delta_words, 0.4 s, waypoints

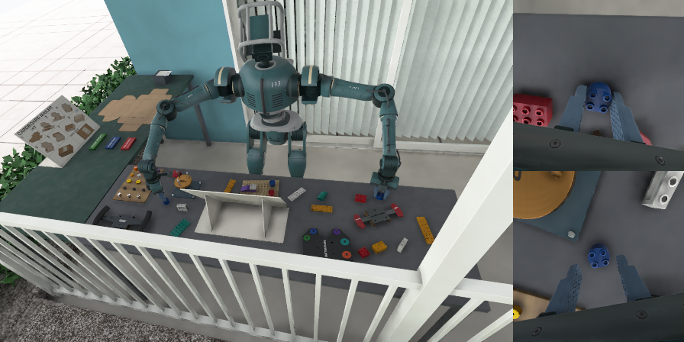R -618 1071 942, 0 100 0, 38 0 -93, 46. L 437 1110 864, -1 100 -1, 91 0 -42, 31. Base. Camera 1129, -9 71 70, 99 13 0

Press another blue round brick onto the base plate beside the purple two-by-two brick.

L up 8 close 31 B500500500
